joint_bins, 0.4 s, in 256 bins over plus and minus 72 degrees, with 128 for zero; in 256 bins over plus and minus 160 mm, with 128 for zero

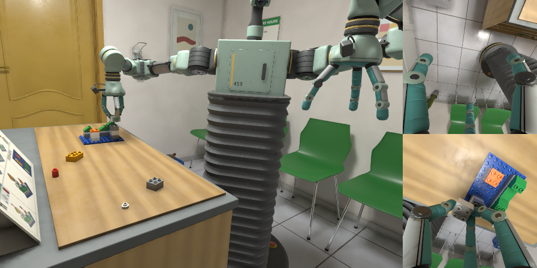R joints 109 117 -103 125 -136 122 -78, 190 -541 114, 0 1 -100, -71 -71 0, 20, tips 0 -37 147, 7 5 144, -6 6 145. L joints 104 44 -88 102 -120 123 -73, 481 226 250, 0 0 -100, 0 -100 0, 142, tips 0 82 147, 71 -41 147, -71 -41 147. Torso joints 342. Base. Camera 1067 27 298, -95 -21 -23, -22 97 6

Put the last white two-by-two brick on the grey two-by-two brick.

127 134 127 124 128 124 119 9 128 128 128 129 127 128 128 127 128 128 128 128 128 128 128 128 255 128 128 128 128 128 128 128 128 128 129 128 128 128
